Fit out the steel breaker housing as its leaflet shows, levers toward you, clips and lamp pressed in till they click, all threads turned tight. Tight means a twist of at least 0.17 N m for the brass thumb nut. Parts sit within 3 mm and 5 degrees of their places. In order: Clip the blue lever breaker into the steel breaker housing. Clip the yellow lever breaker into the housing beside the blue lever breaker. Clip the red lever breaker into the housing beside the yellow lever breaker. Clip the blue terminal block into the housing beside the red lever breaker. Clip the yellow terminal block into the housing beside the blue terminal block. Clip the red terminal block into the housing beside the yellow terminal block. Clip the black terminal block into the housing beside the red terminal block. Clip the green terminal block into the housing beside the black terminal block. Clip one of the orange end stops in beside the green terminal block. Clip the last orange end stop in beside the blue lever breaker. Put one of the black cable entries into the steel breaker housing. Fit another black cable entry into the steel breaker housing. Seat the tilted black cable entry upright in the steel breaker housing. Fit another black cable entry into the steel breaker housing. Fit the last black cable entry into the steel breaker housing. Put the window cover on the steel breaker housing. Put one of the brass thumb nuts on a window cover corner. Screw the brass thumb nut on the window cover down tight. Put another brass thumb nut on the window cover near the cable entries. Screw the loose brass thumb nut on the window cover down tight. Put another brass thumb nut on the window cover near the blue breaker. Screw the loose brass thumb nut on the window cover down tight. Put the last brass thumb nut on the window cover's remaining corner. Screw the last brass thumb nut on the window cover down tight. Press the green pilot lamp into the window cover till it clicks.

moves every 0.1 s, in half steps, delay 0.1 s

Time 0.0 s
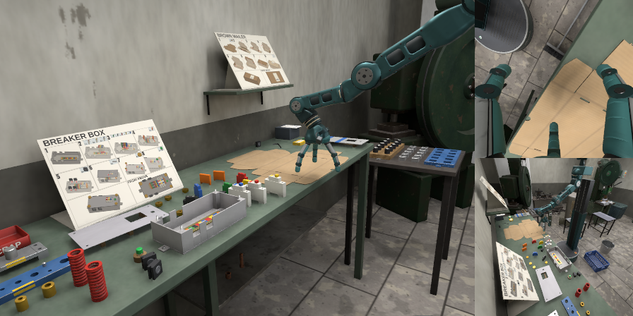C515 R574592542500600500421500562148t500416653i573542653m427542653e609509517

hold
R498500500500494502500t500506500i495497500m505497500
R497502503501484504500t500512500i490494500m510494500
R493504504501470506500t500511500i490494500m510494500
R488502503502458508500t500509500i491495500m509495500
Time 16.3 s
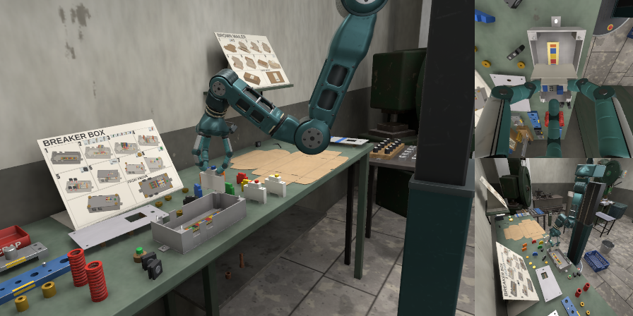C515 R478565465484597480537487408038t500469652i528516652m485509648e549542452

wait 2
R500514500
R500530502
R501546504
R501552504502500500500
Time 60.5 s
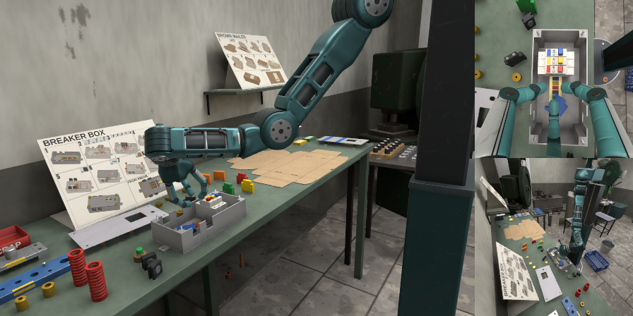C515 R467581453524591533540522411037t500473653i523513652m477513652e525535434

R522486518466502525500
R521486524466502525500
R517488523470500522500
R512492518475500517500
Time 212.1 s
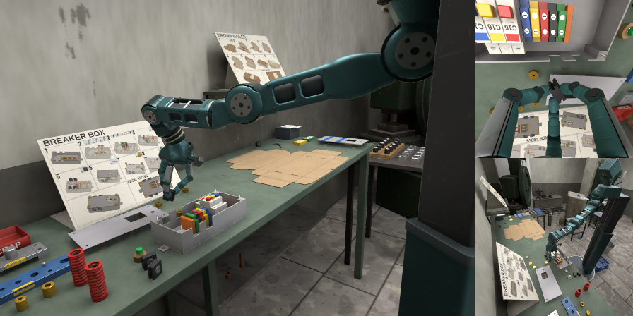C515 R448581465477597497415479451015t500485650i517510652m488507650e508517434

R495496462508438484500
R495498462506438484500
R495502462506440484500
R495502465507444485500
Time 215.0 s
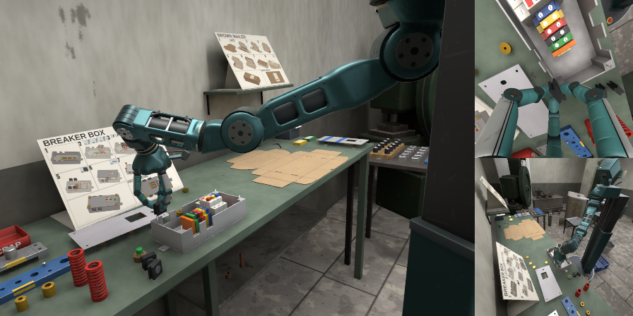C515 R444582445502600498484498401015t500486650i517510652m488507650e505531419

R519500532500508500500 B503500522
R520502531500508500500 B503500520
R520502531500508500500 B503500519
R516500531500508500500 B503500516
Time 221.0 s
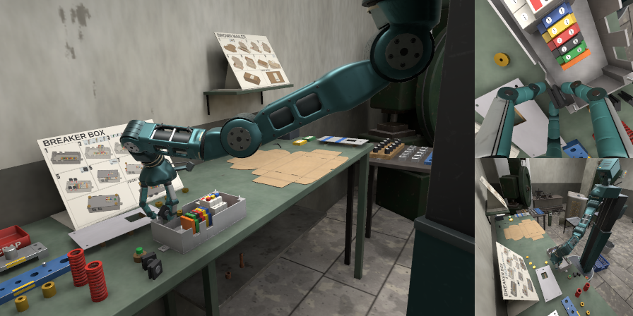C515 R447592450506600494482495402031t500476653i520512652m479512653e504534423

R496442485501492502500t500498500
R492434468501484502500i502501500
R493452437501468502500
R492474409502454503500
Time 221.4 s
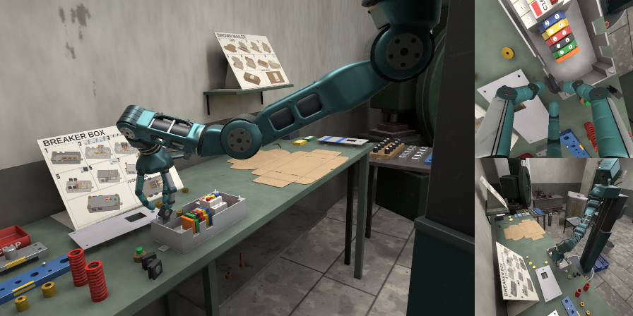C515 R445580446506600495490496401035t500474653i522513652m477513653e505536419

R495498394502448503500
R497508393502446503500
R503520401501448504500
R507526415499452506500
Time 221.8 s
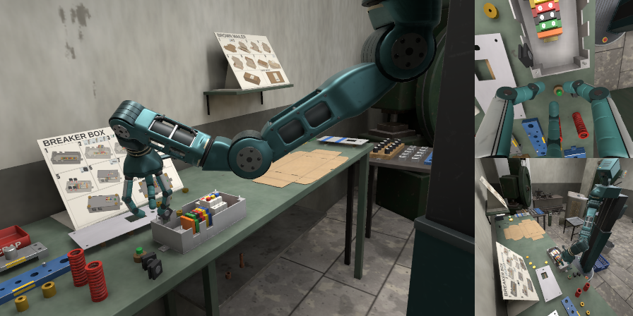C515 R444580424504600499528498404036t500474653i522513652m477513653e510546407

R509528431499458506500
R508522445499466506500
R506514459500476503500
R503508472500484503500
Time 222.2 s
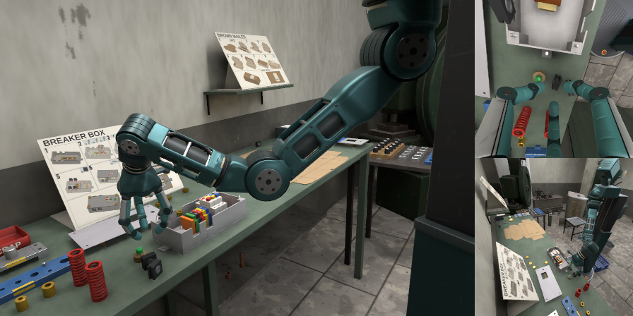C515 R446585411500600500554500416036t500474653i522513652m477513653e516553401

R502504486
hold
hold
hold
R500500500
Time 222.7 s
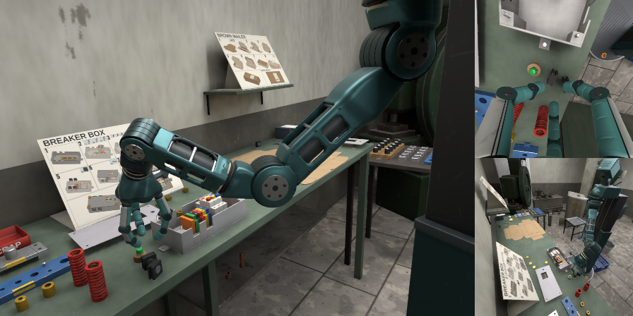C515 R446586408500600500558500418036t500474653i522513652m477513653e517554400

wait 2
R501522502499494498500
R502542503499490498500
R504554505500490500500
R502550503
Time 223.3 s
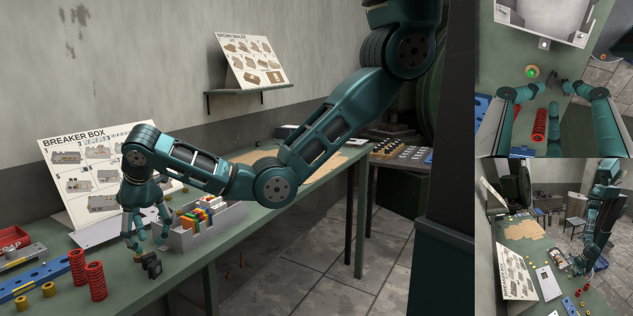C515 R447591408500600500561499421036t500474653i522513652m477513653e519556401

R501542502500498500500
R500530500
R500516500
hold
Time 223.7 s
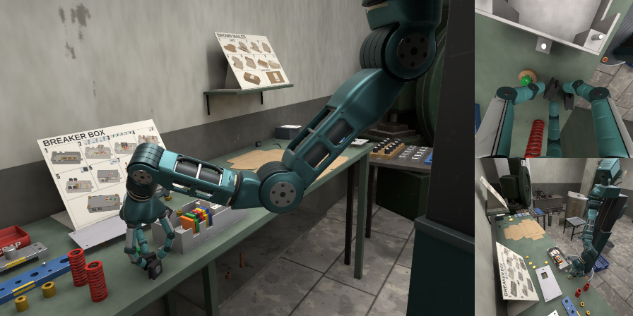C515 R447599409500600500563499422036t500474653i522513652m477513653e521558402

hold
Rt500503500i498499500m503498500
Rt500509500i493496500m508495500
Rt500513500i490494500m511494500
Rt500506500i492496500m507496500
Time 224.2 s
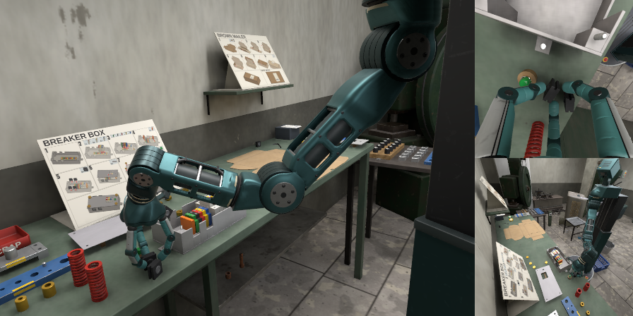C515 R447599408500600500563500422026t500479653i519511653m481511653e521558401

Rt500503498i495497498m505497497
Rt500507495i491495494m509495494
Rt500512493i487493491m512493492
Ri489493493m509495495
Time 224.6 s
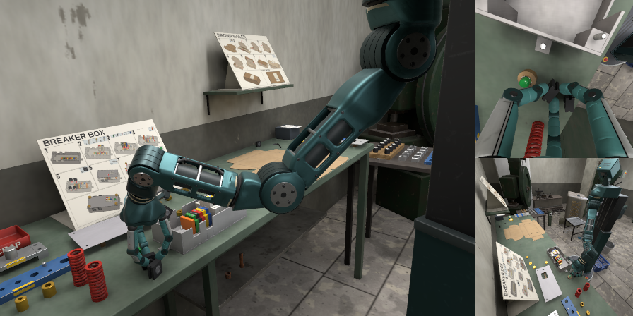C515 R447599408500600500563500422018t500481653i515509652m487508651e521558401

Rm507496496
Rt500511495i491494495m506496497
Ri491493495m506496497
R500498500i491493495m505496497
R500490500i491493495m505496497
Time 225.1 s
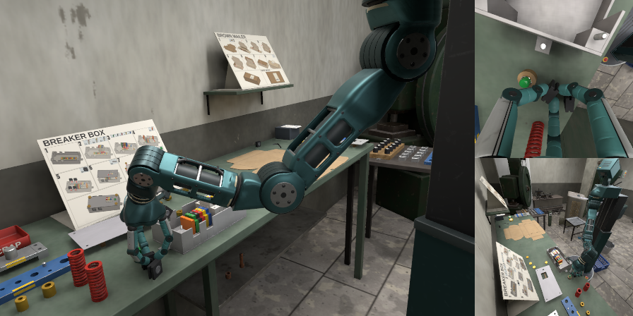C515 R447599408500600500563500422017t500481652i515508651m488507650e521558401

R500482500i491492495m505495497
R500472500i492492495m505495497
R500468500i492492495m505495497
R500472500i492491495m505495497
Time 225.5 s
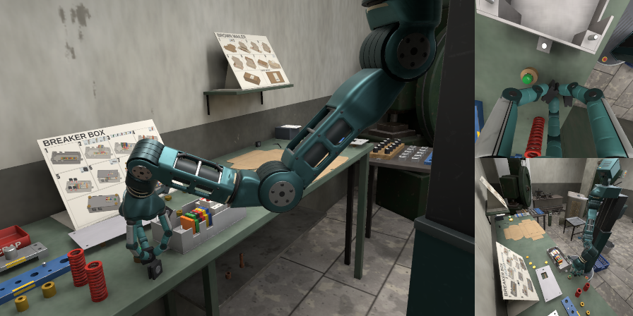C515 R447594408500600500563500422017t500481652i515509651m488507650e520557401

R500480500t500512495i492491495m504495498
R500488500i492491495m504495498
Ri492490495m504495498
Rt500512494i493490495m504494497
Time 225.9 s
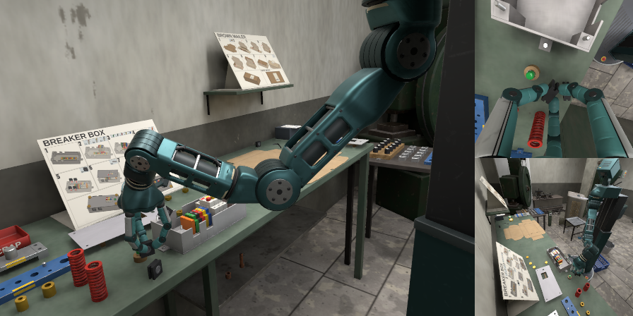C515 R447591408500600500563500422017t500481652i515509651m488507651e519556401

Ri493490495m504494497
R501498502i493490495m504494497
R501482502i493490495m503494498
R505464503500498500500i493490495m503495498
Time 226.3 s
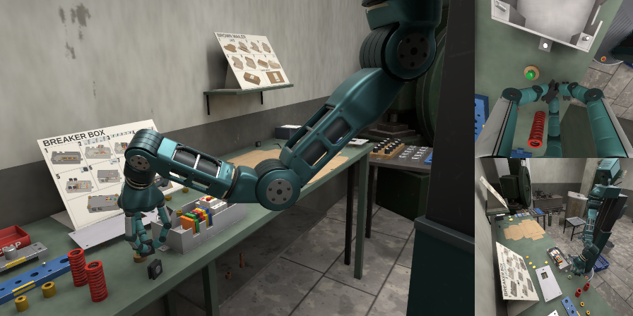C515 R447590409500600500563500422017t500481652i515509651m488507651e519556401

R521452514500492500500i493489495m503495498
R544452526500488500500i493489495m503494498
R568452538500482500500i493489495m503494498
R583454547503478500500i493489495m502494498
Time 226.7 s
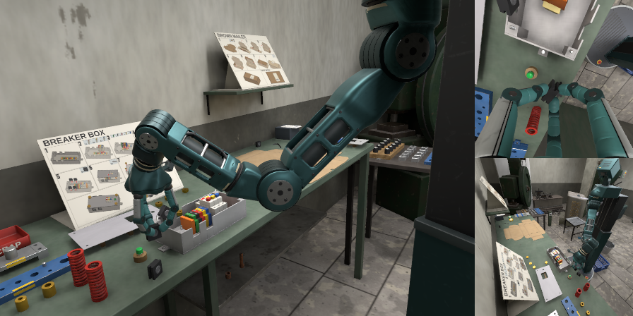C515 R455580413500600500569500428017t500481652i515509651m487507651e522559404

R581472554503478500500i493489495m502494498
R569496555502480499500i493489495m502494498
R551518551502484499500i493489495m502494498
R535528541500488500500i493489495m502494498
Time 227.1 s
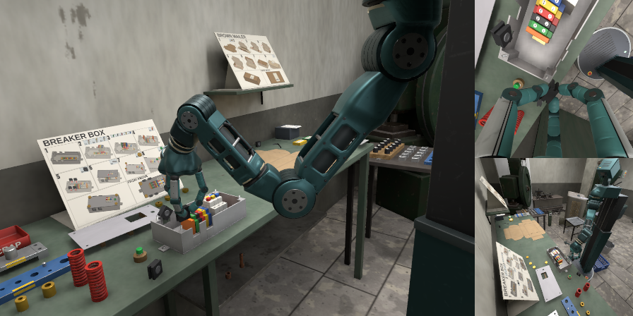C515 R469578424499600501579502438017t500481652i515509651m487507651e531566410

R522528531500490500500i493489495m501494498
R513522520i493489495m501494498
R505512509i493489495m501494498
Ri493489495m501494498
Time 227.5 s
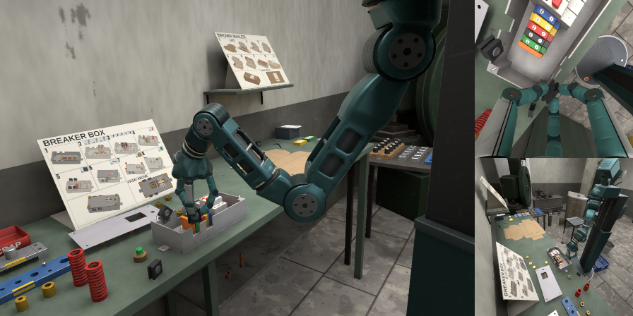C515 R473582429498600501581502442017t500481652i515509651m487507651e536569412

Ri493489495m501494499
R500500500t501512494i493489495m501494499
Ri493489495m501494499
R500500500500498500500i493489495m501494498
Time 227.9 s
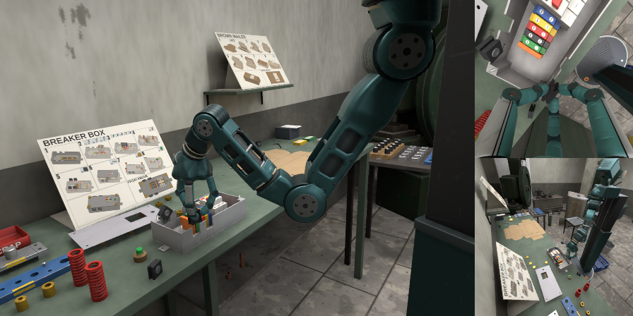C515 R473582429499600501581502442017t500481652i515509651m487507651e536569412

Ri493489495m501493498
Ri493489495m501494498
Rt501513494i493489495m501494499
Rt501513494i493489495m501494499
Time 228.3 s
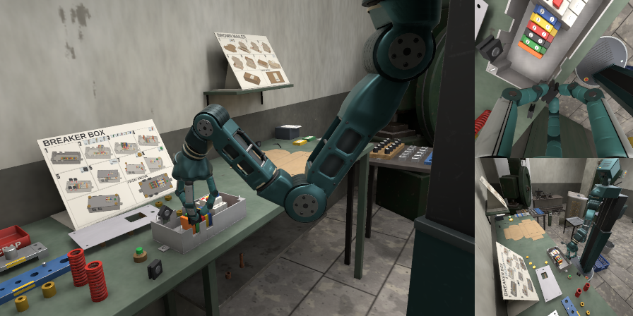C515 R473582429499600501582502443017t500481652i515509651m487507651e536569412

R501500502t501513494i493489495m501494499
R501504502502500503500t501513494i493489495m501493498
R502510503507498505500t501513494i493489495m501493498
R501514502t501513494i493489495m501493498
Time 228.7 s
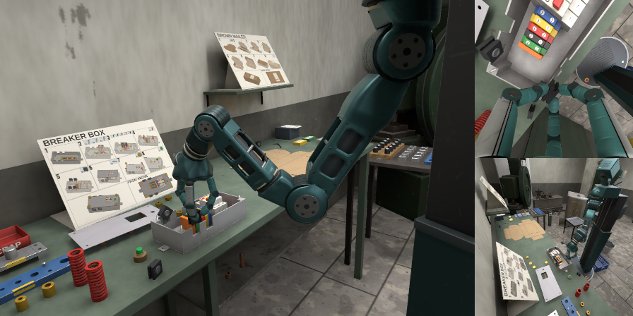C515 R473583430497600503582505443017t500482652i515509651m487507651e538570412

R503518500t501513494i493489495m501494498
R500518500t501513494i493489495m501494498
R500516500t501513494i493489495m501494498
R500510500t501513494i493489495m501494499
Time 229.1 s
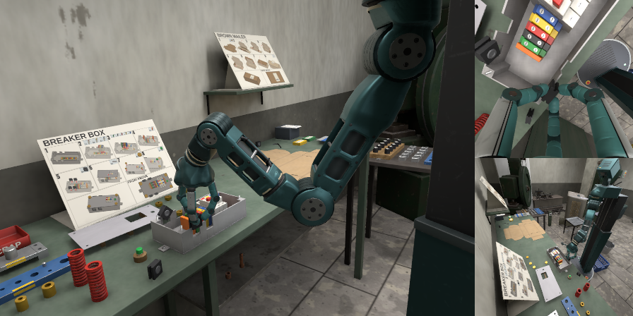C515 R473587430496600504582505443017t500482652i515509651m487507651e540571412

Rt501513494i493489495m501494499
Rt501513494i493489495m501493499
Rt501513494i493489495m501493498
Rt501513494i493489495m501493498
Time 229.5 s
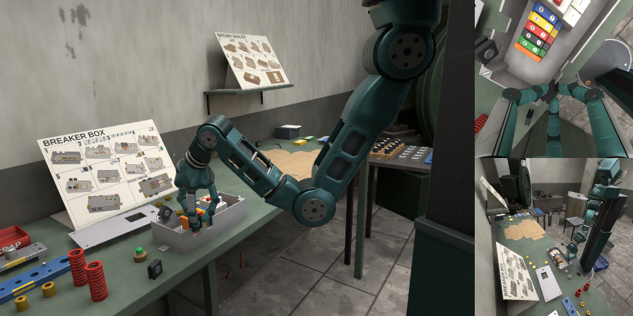C515 R473587430496600504582505443017t500482652i515509651m487507651e541572412

Rt501513494i493489495m501493498
R500500500t501513494i493489495m501493498
R500512500t501513494i493489495m501493498
R500522500t501513494i493489495m501493498
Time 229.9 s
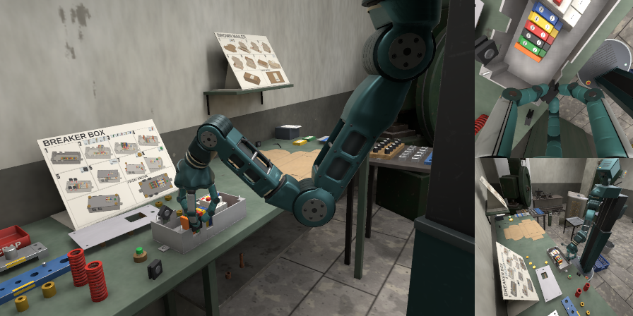C515 R473588430496600504582505443017t500482652i515509651m487507651e541572412

R500526500t501513494i493489495m501493499
R500524500t501513494i493489495m501493499
R500520500t501513494i493489495m501493498
R500514500t501513494i493489495m501493498
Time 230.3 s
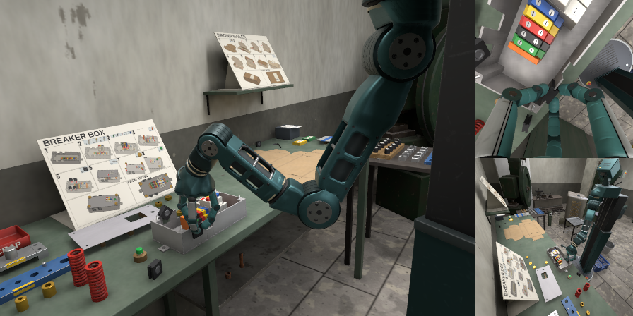C515 R473593430496600504582505443017t500482652i515509651m487507651e544573411

Rt501513494i493489495m500493498
R500508500500500500500t501513494i493489495m500494499
Rt501513494i493489495m500494499
Rt501512494i493489495m500494499
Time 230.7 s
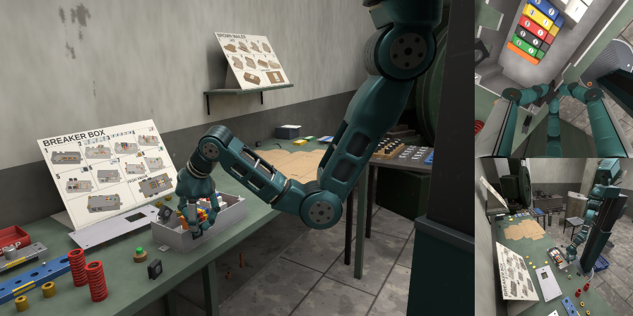C515 R473593430496600504582506443017t500482652i515509651m487507651e544573411

Rt501512494i493489495m500494499
Rt501512494i493489495m500494499
R500506500t501512494i493489495m500494499
R500502500t501512494i493489495m500494499
R500498500t501509496i494493497m501496499
R500498500t500503499i498497499m500498500
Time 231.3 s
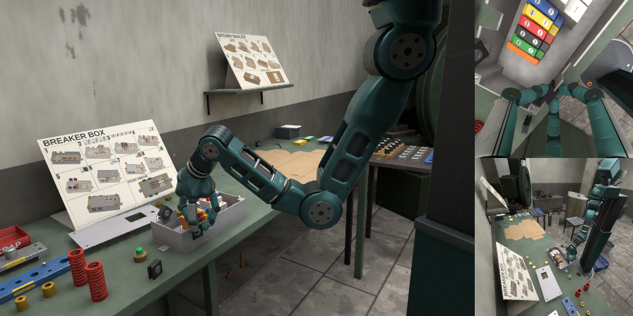C515 R473593430496600504582506443017t500481652i515509651m487507651e544573411

R500498500t500499500i501500500m499500500
Rt500499500m499501500
Rt500499500i502501500m498501500
Rm498501500
Rt500499499m498501500
hold
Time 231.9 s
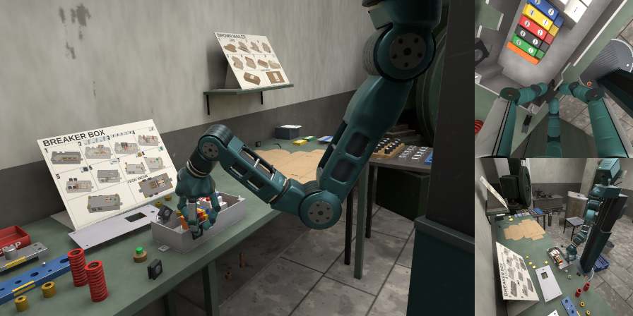C515 R473593430496600504582506443022t500479652i517510651m485509651e544573411

R500496500
R500480500m498501500
R498462501500502500500t500500501i502501501m497502501
R490450500494514502500t500499501m497502501
